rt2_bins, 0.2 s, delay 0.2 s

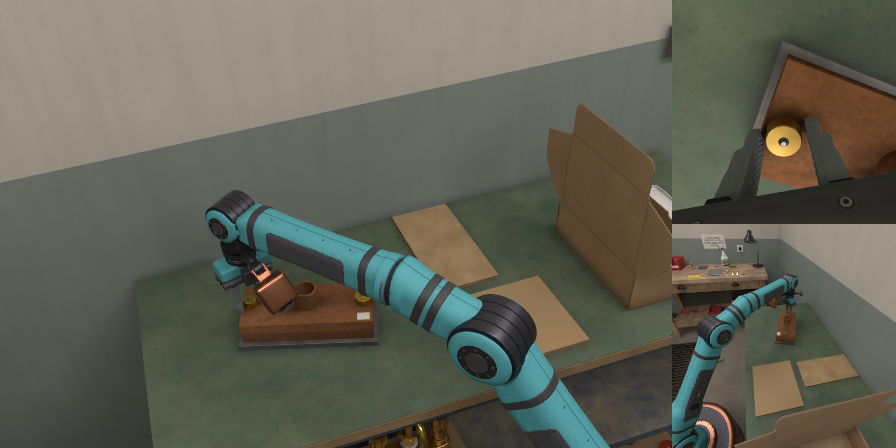R 903 365 84, 0 1 -100, -2 -100 -1, 38. Base. Camera -183 754 1138, 69 -39 -61, -55 -83 -8

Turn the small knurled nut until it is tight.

0 129 128 128 128 128 43 211 128 128 128
